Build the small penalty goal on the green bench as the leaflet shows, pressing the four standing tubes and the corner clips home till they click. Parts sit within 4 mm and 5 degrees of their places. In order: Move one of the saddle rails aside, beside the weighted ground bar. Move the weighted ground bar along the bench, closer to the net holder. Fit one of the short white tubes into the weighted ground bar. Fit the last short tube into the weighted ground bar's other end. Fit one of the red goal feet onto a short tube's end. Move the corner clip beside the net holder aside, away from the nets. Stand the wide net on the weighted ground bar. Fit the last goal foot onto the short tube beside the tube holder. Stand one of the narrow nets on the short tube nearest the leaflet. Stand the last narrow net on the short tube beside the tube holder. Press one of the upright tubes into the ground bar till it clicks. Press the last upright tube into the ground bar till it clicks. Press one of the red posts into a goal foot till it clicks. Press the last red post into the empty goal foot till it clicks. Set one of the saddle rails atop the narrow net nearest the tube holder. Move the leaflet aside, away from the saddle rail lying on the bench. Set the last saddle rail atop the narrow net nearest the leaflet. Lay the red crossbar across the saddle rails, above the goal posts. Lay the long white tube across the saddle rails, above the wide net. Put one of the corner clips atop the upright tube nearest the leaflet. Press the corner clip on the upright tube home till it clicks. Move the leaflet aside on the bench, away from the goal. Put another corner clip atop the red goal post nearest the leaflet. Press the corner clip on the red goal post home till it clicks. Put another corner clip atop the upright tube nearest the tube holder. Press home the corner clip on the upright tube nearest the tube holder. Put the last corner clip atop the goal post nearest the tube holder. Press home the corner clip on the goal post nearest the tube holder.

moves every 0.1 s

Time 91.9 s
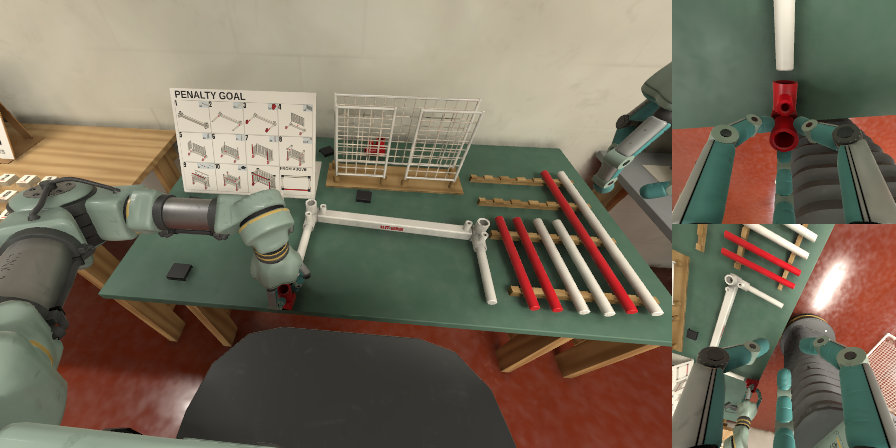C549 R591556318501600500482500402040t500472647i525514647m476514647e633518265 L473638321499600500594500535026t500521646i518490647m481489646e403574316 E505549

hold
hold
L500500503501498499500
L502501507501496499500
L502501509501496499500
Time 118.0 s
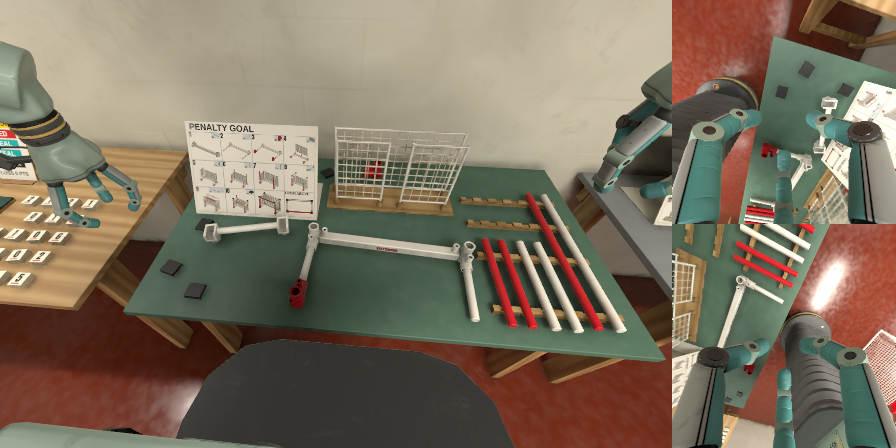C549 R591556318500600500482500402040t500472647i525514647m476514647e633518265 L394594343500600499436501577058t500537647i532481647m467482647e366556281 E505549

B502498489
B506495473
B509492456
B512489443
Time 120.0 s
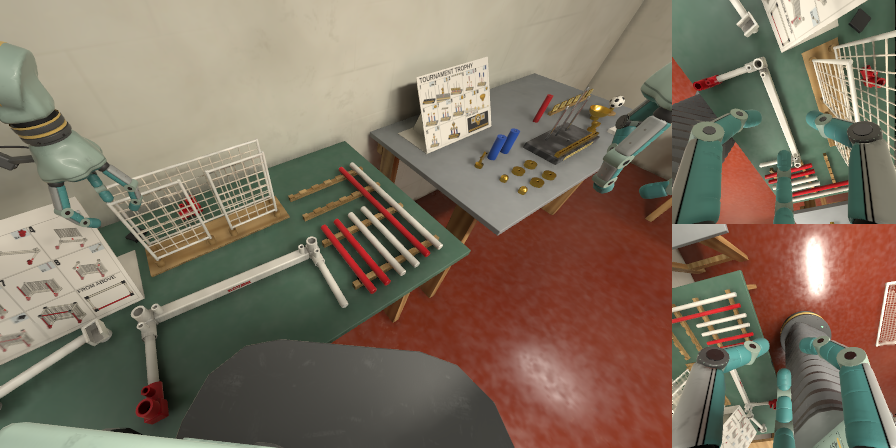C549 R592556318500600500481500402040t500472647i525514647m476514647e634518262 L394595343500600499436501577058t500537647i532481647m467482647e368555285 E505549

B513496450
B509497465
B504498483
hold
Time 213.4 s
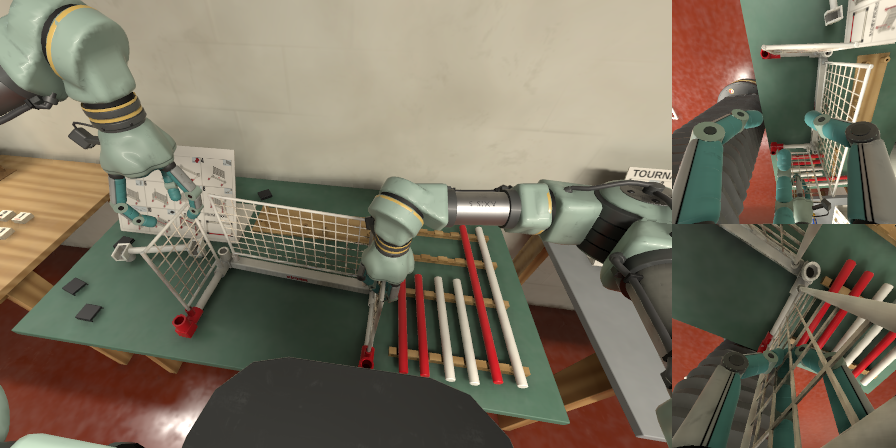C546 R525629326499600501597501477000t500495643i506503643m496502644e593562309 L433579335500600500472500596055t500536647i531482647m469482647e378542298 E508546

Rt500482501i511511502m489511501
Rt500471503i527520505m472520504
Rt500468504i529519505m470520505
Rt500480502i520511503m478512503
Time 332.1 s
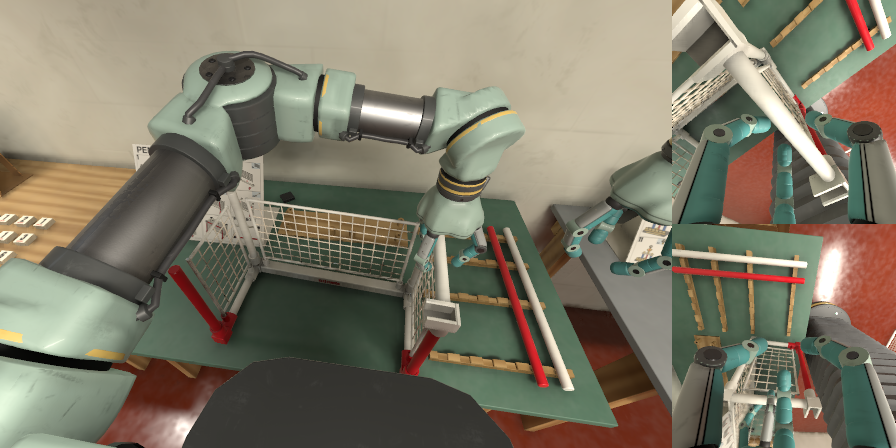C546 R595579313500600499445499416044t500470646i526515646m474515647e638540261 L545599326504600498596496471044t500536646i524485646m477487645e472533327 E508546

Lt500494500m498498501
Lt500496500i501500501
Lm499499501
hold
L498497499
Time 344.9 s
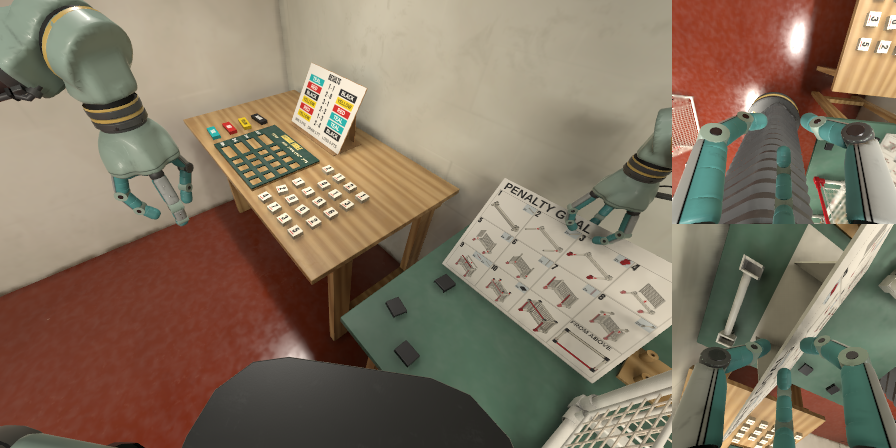C546 R643615356501600500420501440038t500475646i525514646m477513647e623555288 L433579335500600500529500596044t500530647i526485647m474485647e377531294 E508546

Rt500505500i497498500m504497500
Rt500505500i497498500m504497500
Rt500505500i497498500m505498500
Rt500505500i496498500m505498500
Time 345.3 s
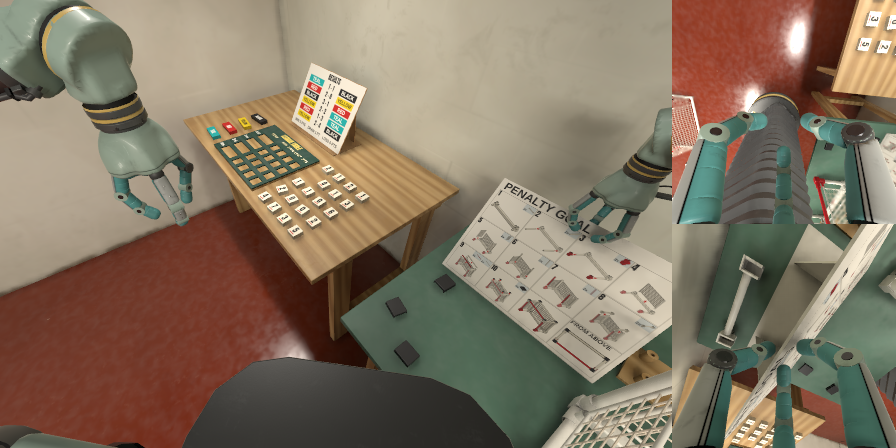C546 R643615356501600500420501440028t500480646i522512646m481510647e623555288 L433579335500600500529500596044t500530647i526485647m474485647e377531294 E508546

Rt500505500m505498500
Rt500505500i496498500m505497500
Rt500505500m505497500
Rt500505500i496498500m505496499
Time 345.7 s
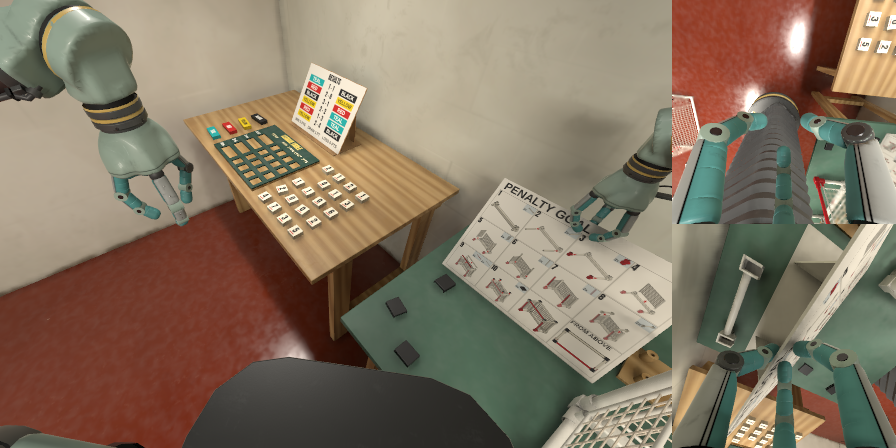C546 R643615356501600500420501440018t500486647i518510646m486509647e623555288 L433579335500600500529500596044t500530647i526485647m474485647e377531294 E508546

Rt500499500i496498500m505496499
Rm506495499
Rt500499499i496498500
Ri496498500m505495499
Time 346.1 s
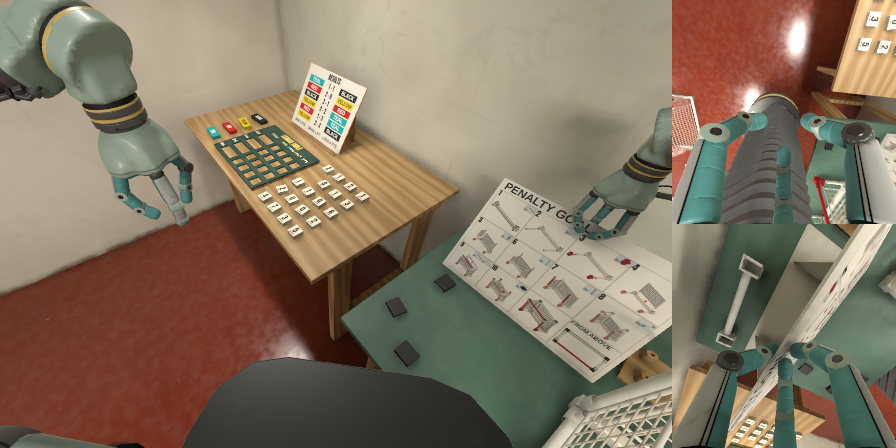C546 R643615356500600500420501439012t500485647i513508646m491507648e623555288 L433579335500600500529500596044t500530647i526485647m474485647e377531294 E508546

Ri496498500m505495499
Ri496497500
Ri496497500
Ri496497500
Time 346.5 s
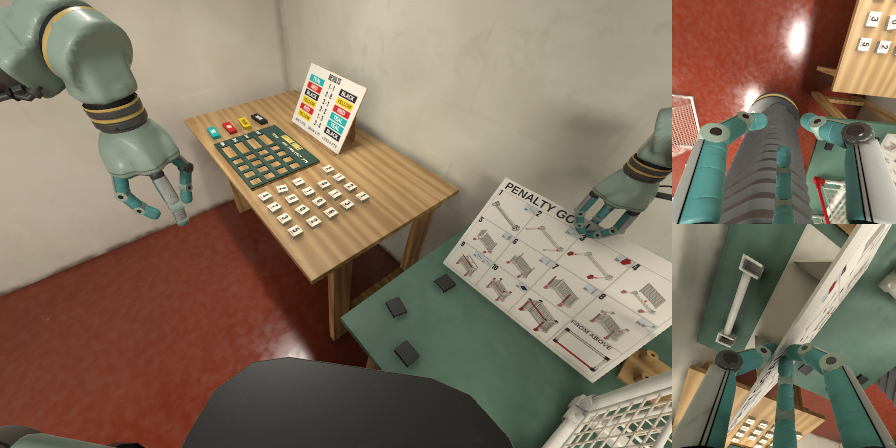C546 R643615356500600500420501439008t500484647i510506647m494506648e623555288 L433579335500600500529500596044t500530647i526485647m474485647e377531294 E508546

Ri496497500
Ri495497499
Rt500507497i493495495m510492494
Rt500514493i485491489m518488487
Rt500519490i479487483m524484481
hold
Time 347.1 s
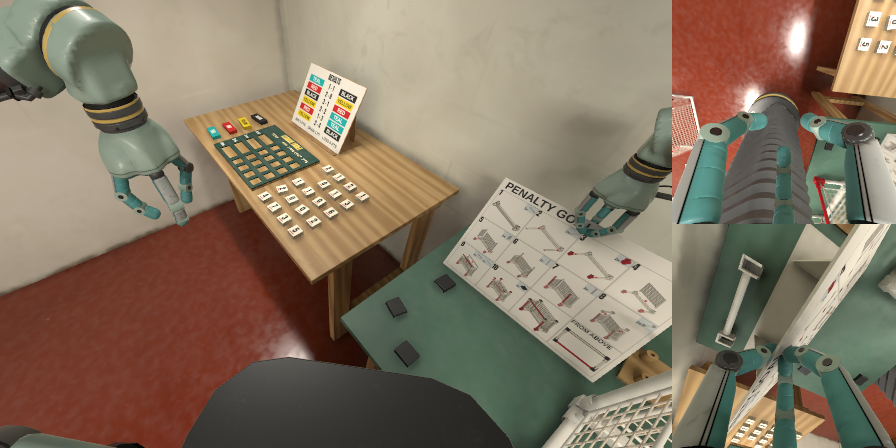C546 R643615356500600500420500439003t500485647i506504646m495505647e622555288 L433579335500600500529500596044t500530647i526485647m474485647e377531294 E508546

Ri481488485
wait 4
R500499499
hold
hold
R492494494
R484488488
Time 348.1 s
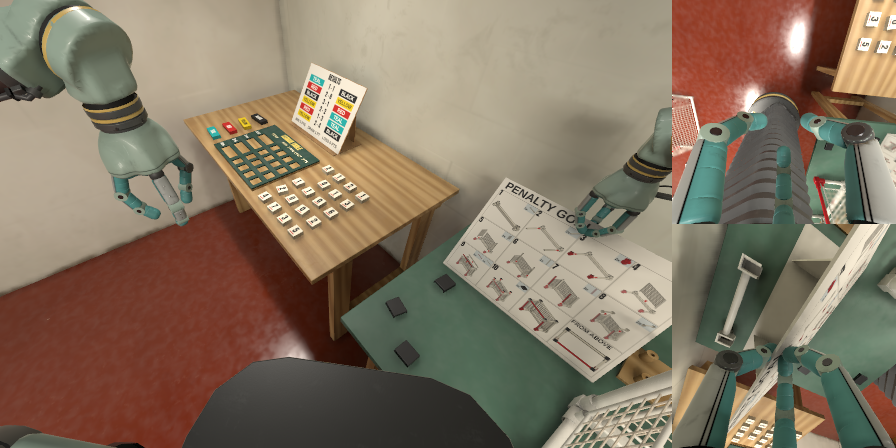C546 R643614356500600500420500440003t500485647i506504646m495504647e623555288 L433579335500600500529500596044t500530647i526485647m474485647e377531294 E508546

R477484482
R473483479
R472484477m522486483
R471484477
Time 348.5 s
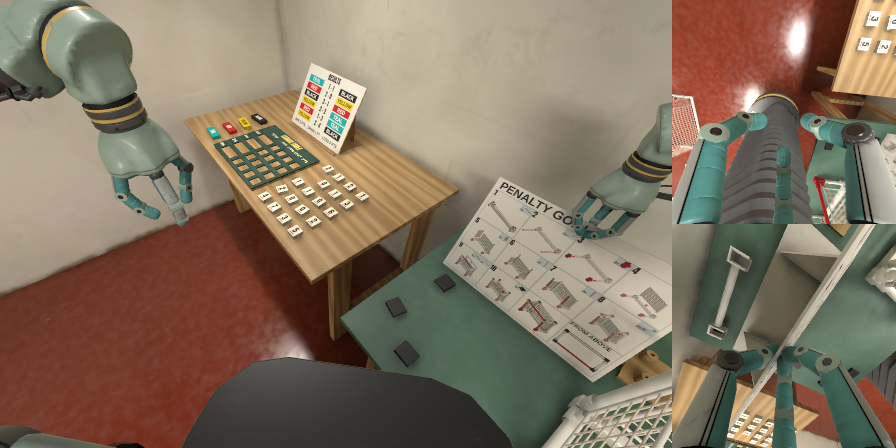C546 R634610350501600500420501439001t500486646i506503645m496503647e630553279 L433579335500600500529500596044t500530647i526485647m474485647e376531294 E508546

R471483477
R473481479
R480476484
R488473490
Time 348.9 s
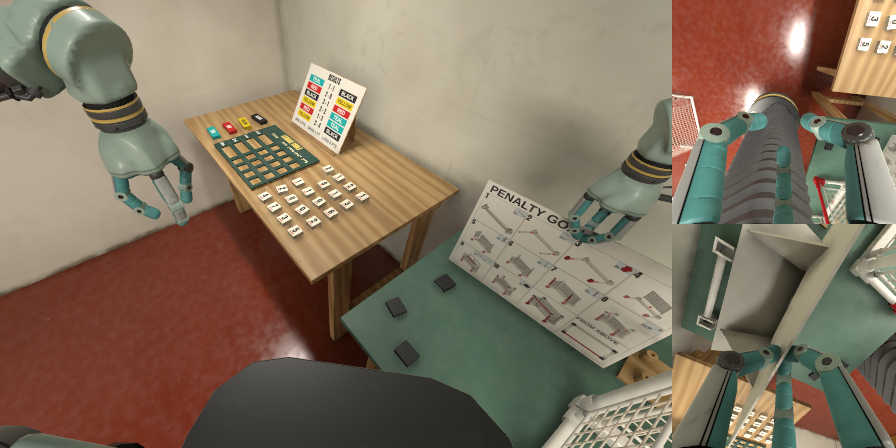C546 R625604343501600501420501440000t500488645i506502645m496502647e634551272 L433579335500600500529500596044t500530647i526485647m474485647e376531294 E508546

R494477495
hold
hold
hold
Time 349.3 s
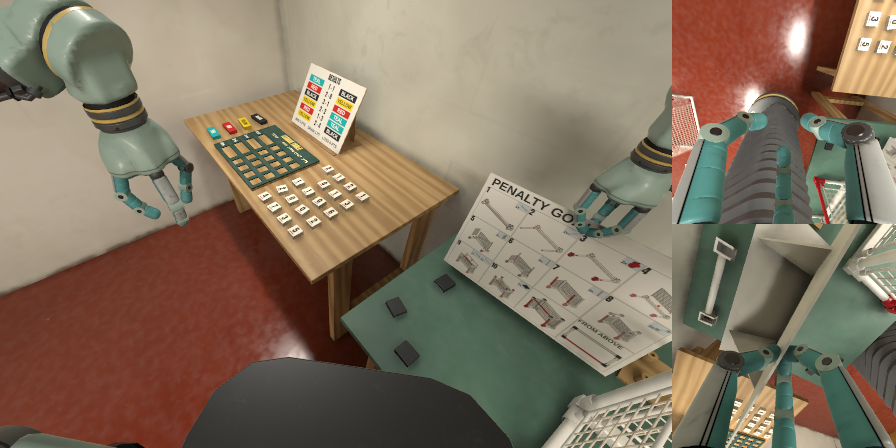C546 R624599342500600500420501440000t500488646i506502645m496502647e634548272 L433579335500600500529500596044t500530647i526485647m474485647e377531294 E508546

R499498495500492500500
R499497491500483500500
R498497485500471500500
R498496481500462500500
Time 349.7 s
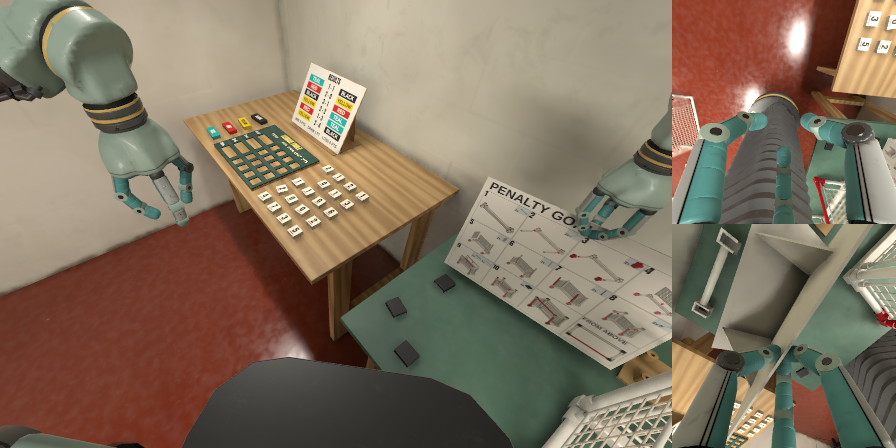C546 R624599339500600500432500427000t500488646i506502645m496502647e635548270 L433579335500600500529500596044t500530647i526485647m474485647e376531294 E508546

R497496478500456500500
R498496477500454500500
R497496477500453500500
R497496477500453500500
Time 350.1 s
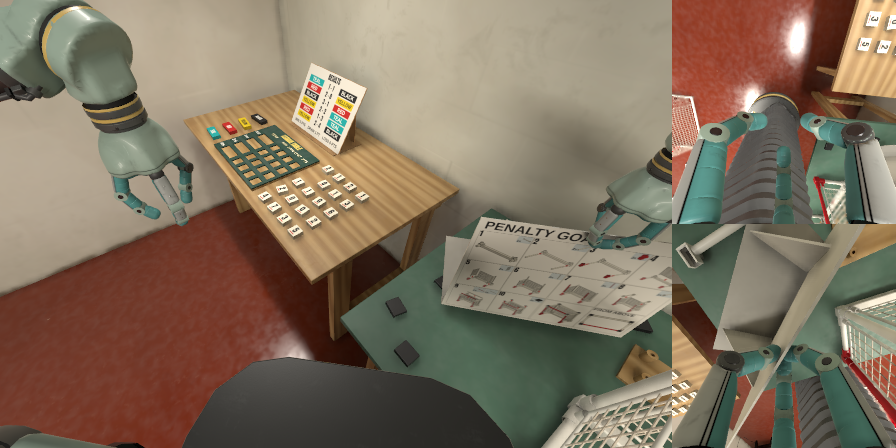C546 R623598332500600500480500402000t500488646i506502645m496502647e639546263 L433579335500600500529500596044t500530647i526485647m474485647e376531294 E508546

R497496477500452500500
R497496476500452501500
R497496477500452501500
R497497477500454501500
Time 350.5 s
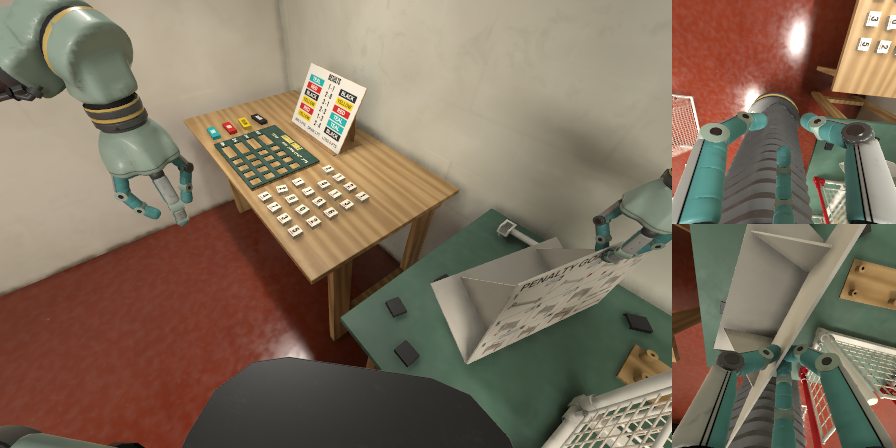C546 R622597324500600500538500407000t500488646i506502645m496502647e641545256 L433579335500600500529500596044t500530647i526485647m474485647e377531294 E508546

R497503479500457500500
R498510482500464500500
R499518488500476500500
R498521494
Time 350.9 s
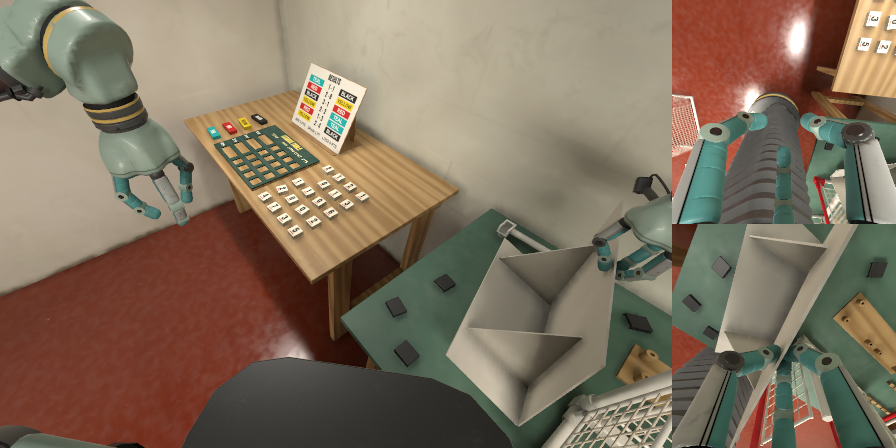C546 R621600319500600500573500431000t500488646i506502645m496502647e643546251 L433579335500600500529500596044t500530647i526485647m474485647e377531294 E508546

R493518502
R487512509
R481506515
R477504518
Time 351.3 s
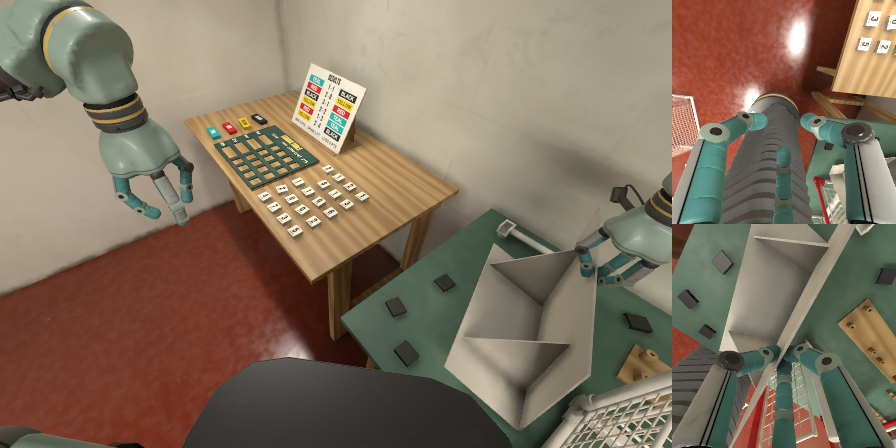C546 R618606321500600500576500436000t500488646i506502645m496502647e642547255 L433579335500600500529500596044t500530647i526485647m474485647e376531294 E508546

R475505520
R475507521
R476508520
R476508519
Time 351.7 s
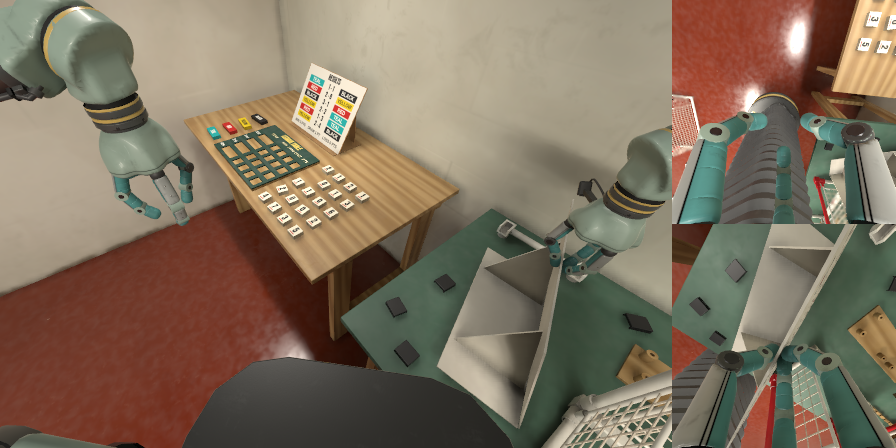C546 R609609328500600499576499435001t500486646i506502645m496503647e639548264 L433579335500600500529500596044t500530647i526485647m474485647e377531294 E508546

R478508518
R479508516m521487483
R482507514
R484507512t500518490
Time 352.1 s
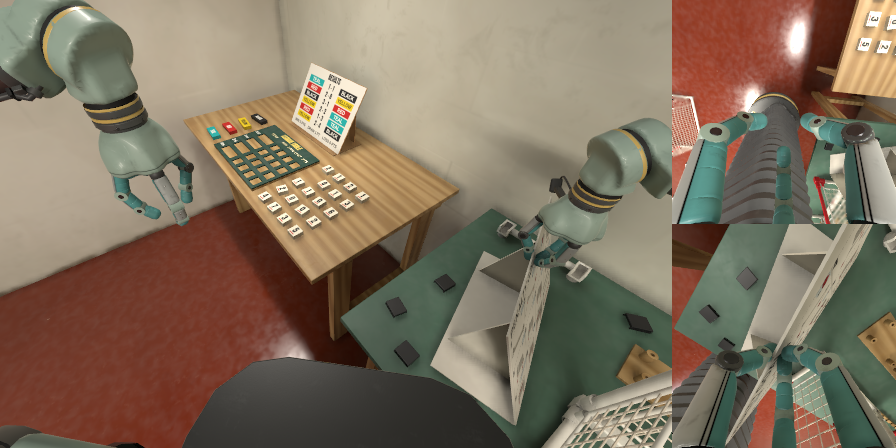C546 R602612334500600499576499435001t500485647i506502645m496503647e634550272 L433579335500600500529500596044t500530647i526485647m474485647e377531294 E508546

R486506511
R487505510
R491503506
hold
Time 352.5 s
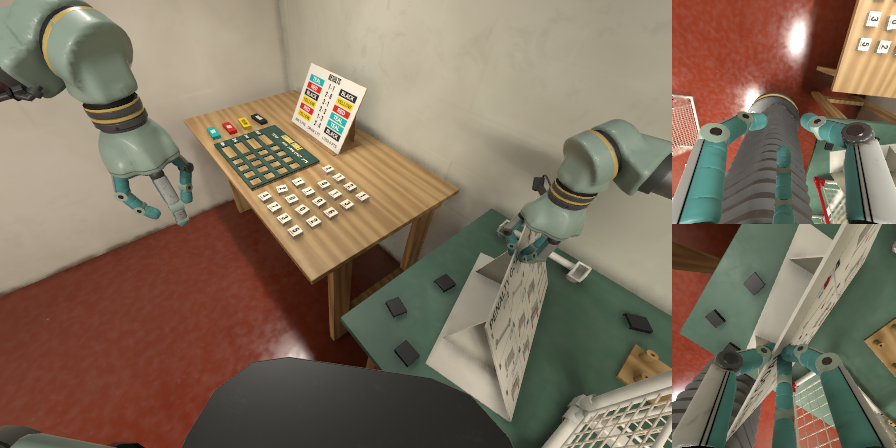C546 R598614338500600499576499435002t500484647i507502645m497503647e632551277 L433579335500600500529500596044t500530647i526485647m474485647e377531294 E508546

hold
R499501499
hold
R500499499
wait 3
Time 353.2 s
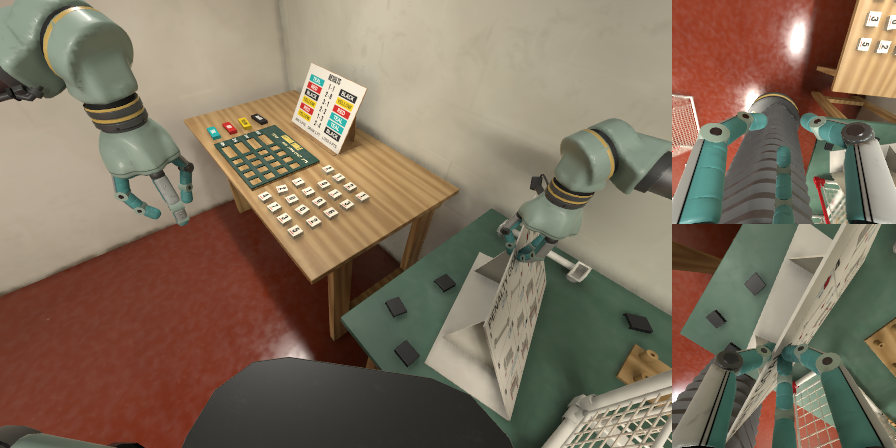C546 R597614338501600499576499435002t500484647i507502645m497503646e631551277 L433579335500600500529500596044t500530647i526485647m474485647e377531294 E508546

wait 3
Ri481490486m520487483
Ri482490486m519487483
hold
Ri483490487m518487484
hold
Ri484490487m517487485
R500498499500500500500t500516491i487492489m514489487
Rt500502496i503500497m497498496
Rt500485499i523512502m475510501
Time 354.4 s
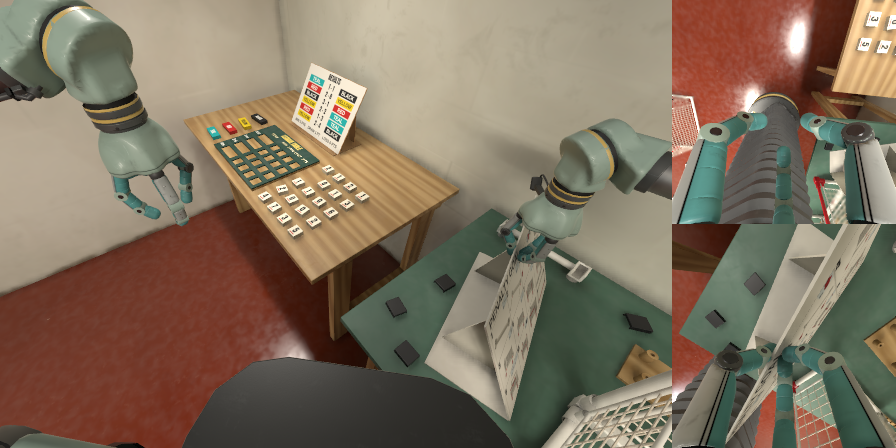C546 R597614338501600499576498435003t500485646i507503643m496504645e631551277 L433579335500600500529500596044t500530647i526485647m474485647e377531294 E508546

Rt500481500i531516503m468514502
Rt500477501i526515504m469516503
Rt500487501i513508501m484510501
Rt500495500m495504500
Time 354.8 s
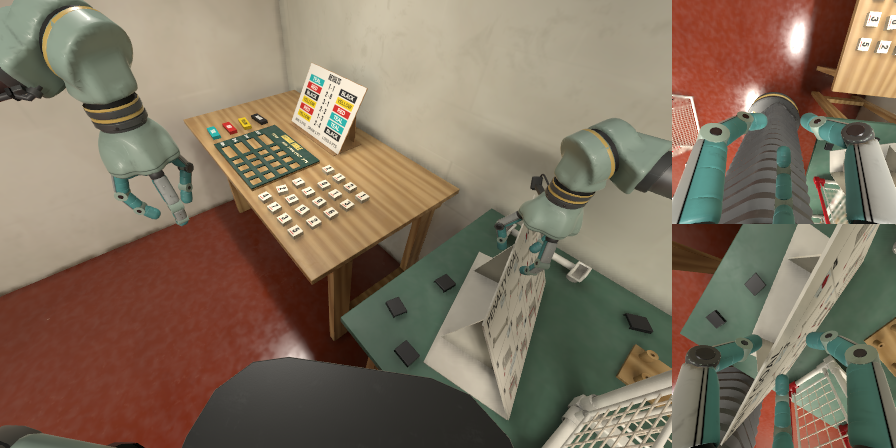C546 R597614338501600499576499435063t500462647i535517647m464518647e631551277 L433579335500600500529500596044t500530647i526485647m474485647e377531294 E508546

Ri500501500m501501500
Rt500501500i499501500
Rt500501500m502500500
Ri498500500
hold
Rm501500500
Ri499500500
Ri499500500m502500500
hold
R499495499
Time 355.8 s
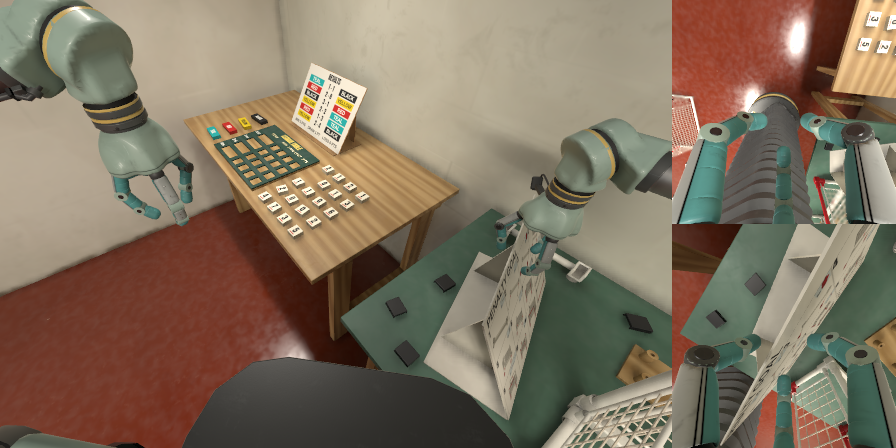C546 R597614338501600499576499435061t500462647i533519647m467519647e631551277 L433579335500600500529500596044t500530647i526485647m474485647e377531294 E508546

R497486500501500501500
R495477498
R492469493
R489472481
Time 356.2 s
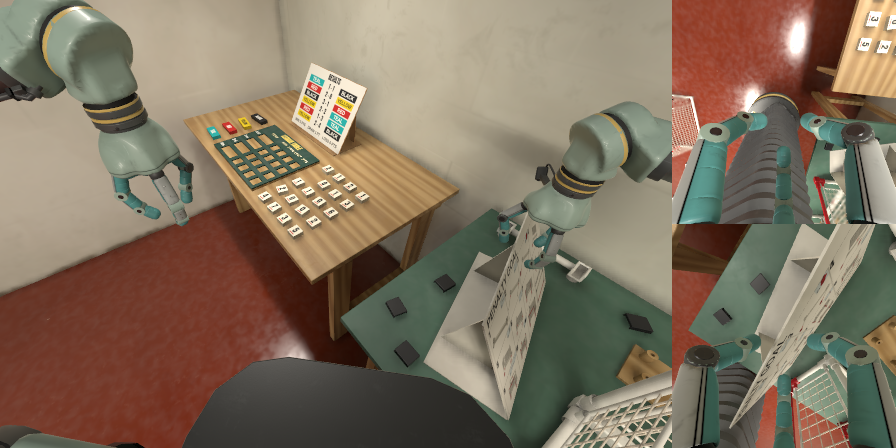C546 R595607337500600500576500435060t500462647i533519647m467519647e631548277 L433579335500600500529500596044t500530647i526485647m474485647e377531294 E508546

R484481464
R483492454
R485498456
R490499468
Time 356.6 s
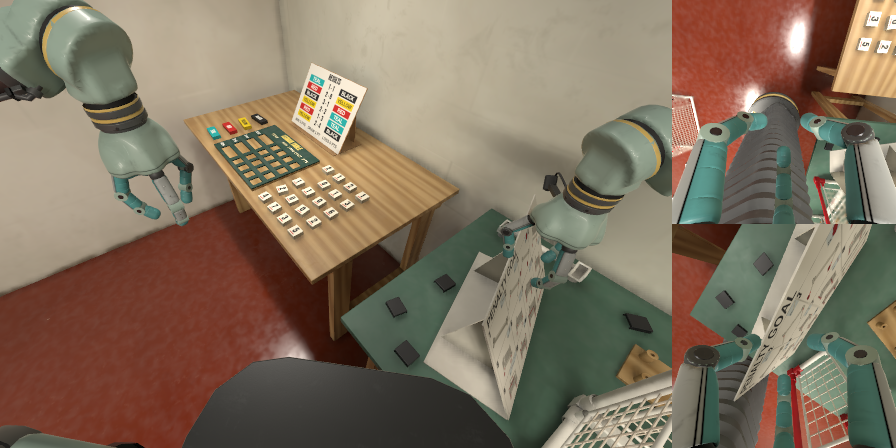C546 R590604324500600500576500435060t500462647i533519647m467519647e635546270 L433579335500600500529500596044t500530647i526485647m474485647e377531294 E508546

R494499483
hold
hold
R500499499
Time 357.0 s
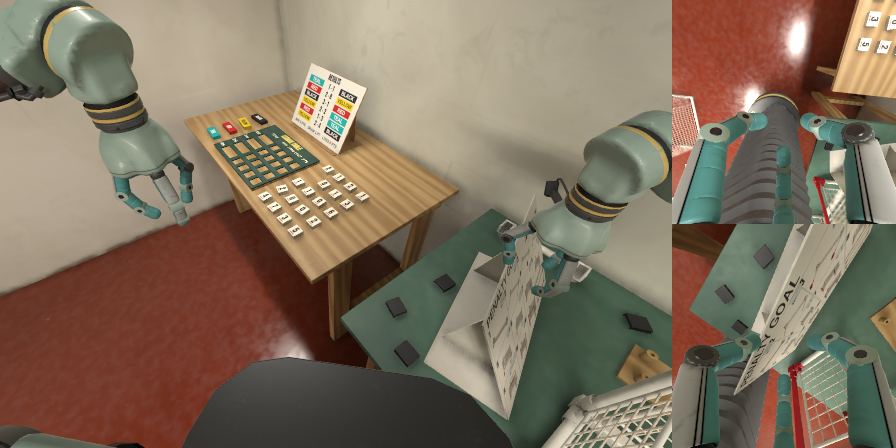C546 R589604321500600500576500435060t500462647i533519647m467519647e636546269 L433579335500600500529500596044t500530647i526485647m474485647e377531294 E508546

hold
B500500503
B499499514
B497498531
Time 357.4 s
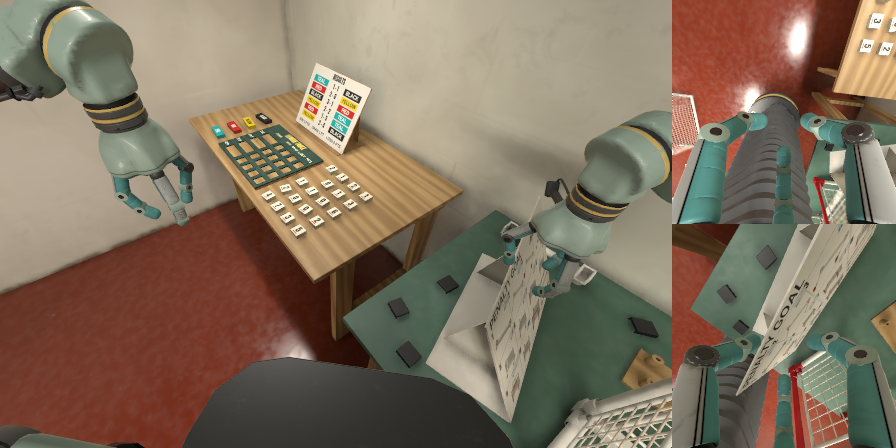C546 R589604321500600500576500435060t500462647i533519647m467519647e637547267 L433579335500600500529500596044t500530647i526485647m474485647e377531296 E508546

B495496547
B494496559
B493495567
B493495571
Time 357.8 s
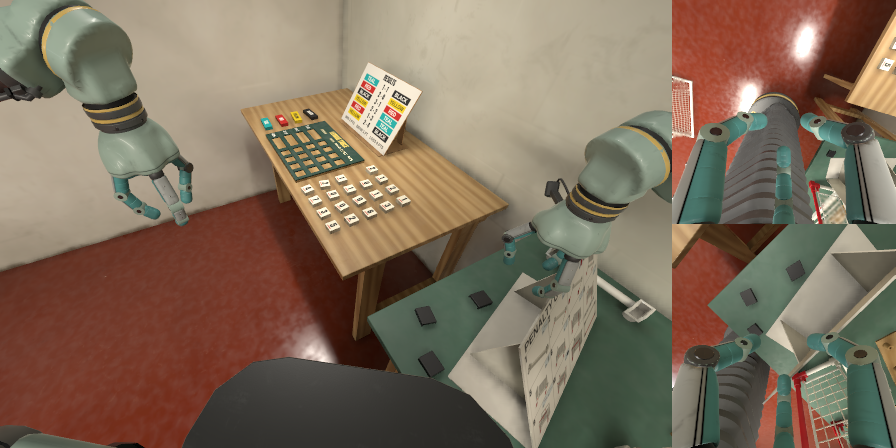C546 R589604321500600500576500435060t500462647i533519647m467519647e636546268 L433579335500600500529500596044t500530647i526485647m474485647e377531294 E508546

B493495570
B493496563
B494496552
B496497537
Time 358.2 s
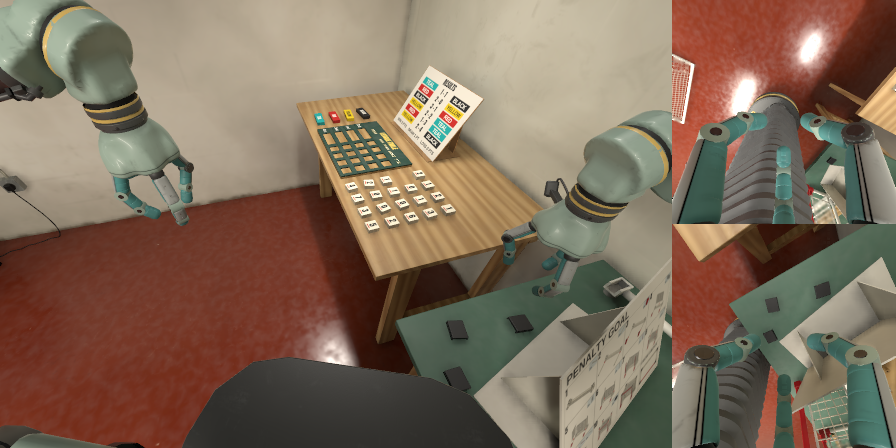C546 R589603321500600500576500435060t500462647i533519647m467519647e637546267 L433579335500600500529500596044t500530647i526485647m474485647e378531296 E508546

B498498520
B501495506
B506486500
B510478499
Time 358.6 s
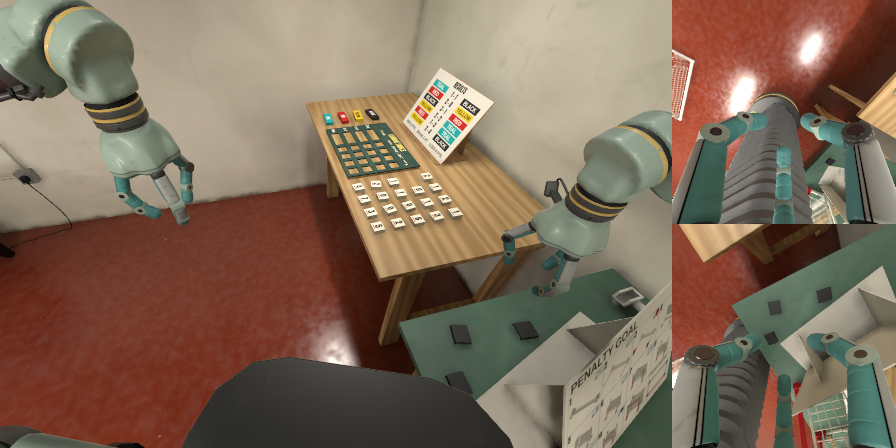C546 R590603321500600500576500435060t500462647i533519647m467519647e637547269 L434579336501600500529500596044t500530647i526485647m474485647e378531295 E508546

B509478500
hold
hold
hold
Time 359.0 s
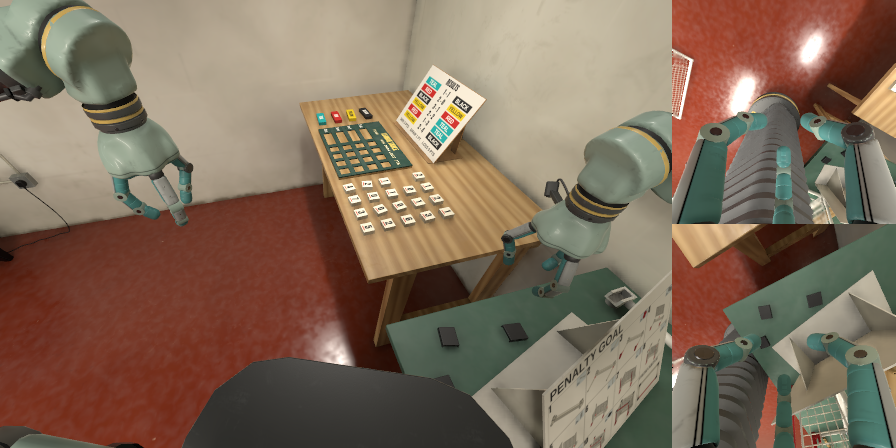C546 R588604320499600500576501435060t500462647i533519647m467519647e633546268 L432579335499600500529500596044t500530647i526485647m474485647e374531293 E508546

hold
hold
hold
hold
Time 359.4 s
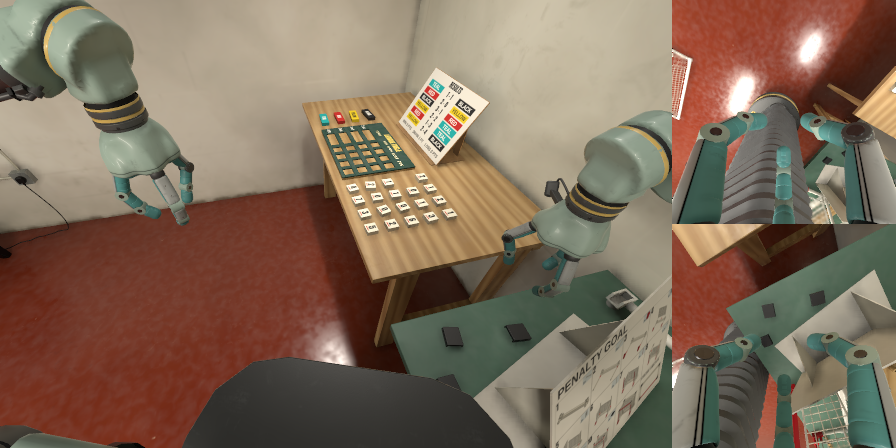C546 R589603321500600500576500435060t500462647i533519647m467519647e637546269 L434579336500600500529500596044t500530647i526485647m474485647e378531294 E508546

hold
hold
hold
hold
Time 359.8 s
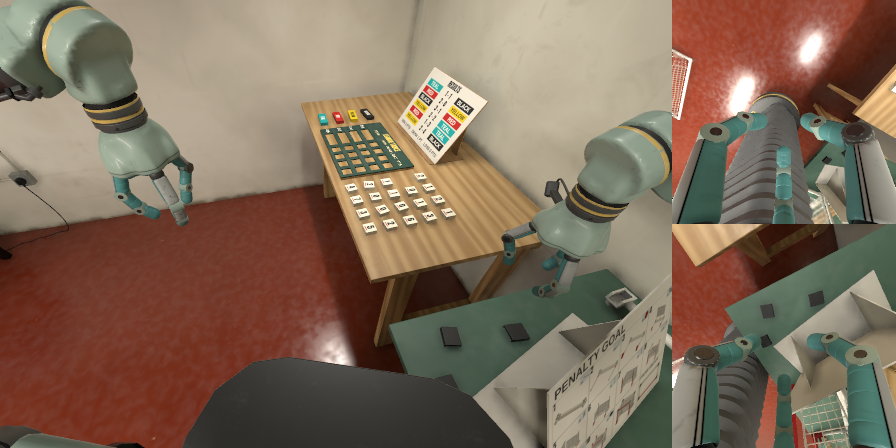C546 R589604321500600500576500435060t500462647i533519647m467519647e636546268 L433579335500600500529500596044t500530647i526485647m474485647e377531294 E508546

hold
hold
R501504499e499505502 L501504499e502505502
R501512499e499513502 L501511499e502512502
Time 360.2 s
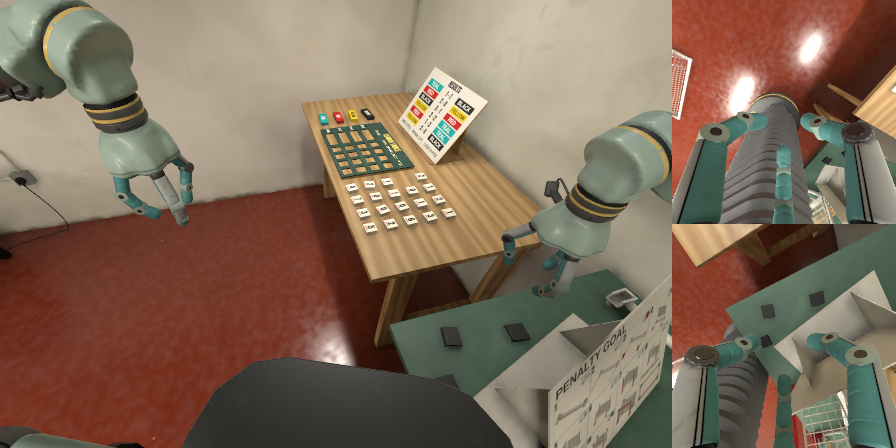C546 R589604321500600500576500435060t500462647i533519647m467519647e636546269 L433579335500600500529500596044t500530647i526485647m474485647e377530294 E508546

R500521498e499522502 L500521498e501522502
R500528499e499528502 L500527499e501527502
R499530499e499529502 L500530499e501529502
R500529499e499529502 L500529499e501529502
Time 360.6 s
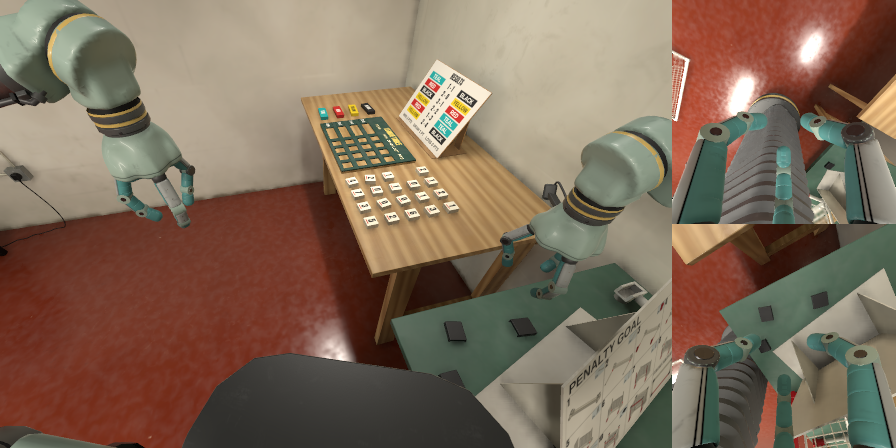C546 R589605321500600500576500435060t500462647i533519647m467519647e636546269 L433581335500600500529500596044t500530647i526485647m474485647e377530294 E508546

R500526499e499527502 L500526499e501527502
R500522499e499525502 L500523499e501525502
R500521499e499524502 L500521498e501523502
R500520499e499522502 L500520498e501522502
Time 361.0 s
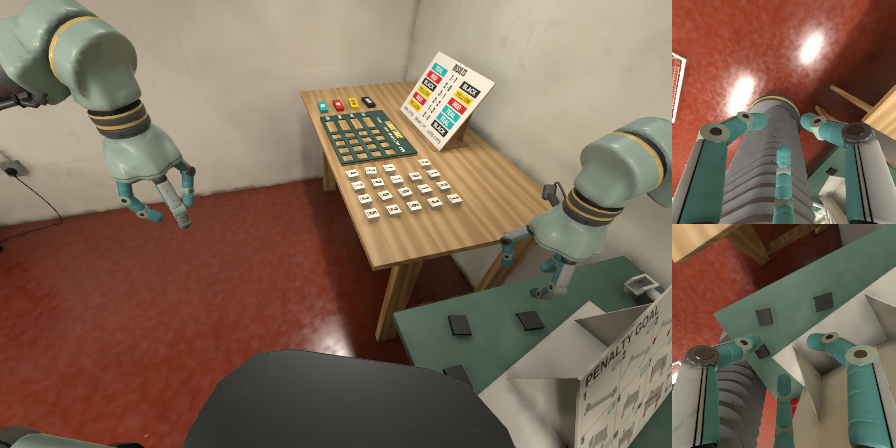C546 R589606321500600500576500435060t500462647i533519647m467519647e636548269 L433581335500600500529500596044t500530647i526485647m474485647e376532294 E508546

R500519499e499521502 L500519499e502520502
R500516499e499519502 L500516499e502519501
R500510499e499514502 L500509499e503515502
L500503499e502507501
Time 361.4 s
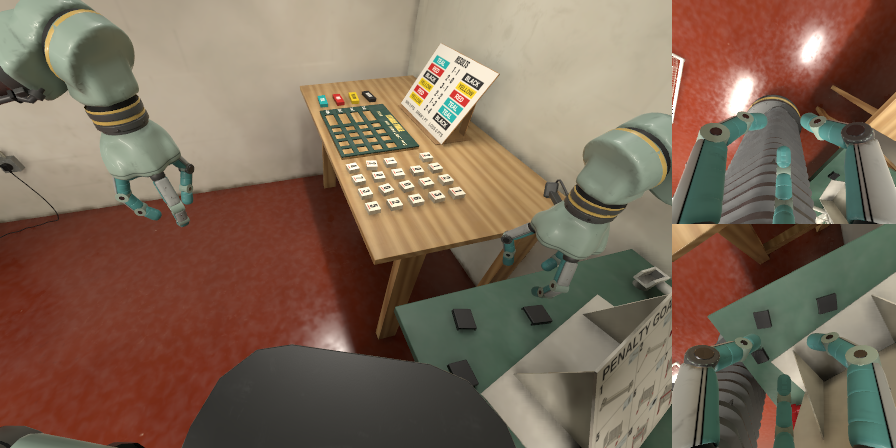C546 R589604321500600500576500435060t500462647i533519647m467519647e636546269 L433579335500600500529500596044t500530647i526485647m474485647e377531294 E508546

hold
hold
hold
hold
hold
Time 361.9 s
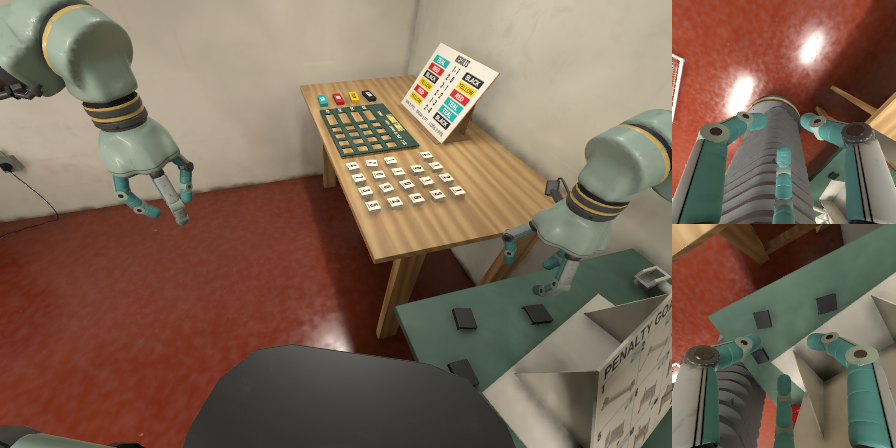C546 R589603321500600500576500435060t500462647i533519647m467519647e636546269 L433579335500600500529500596044t500530647i526485647m474485647e377530294 E508546

E490499
E469497
E440495
E408493
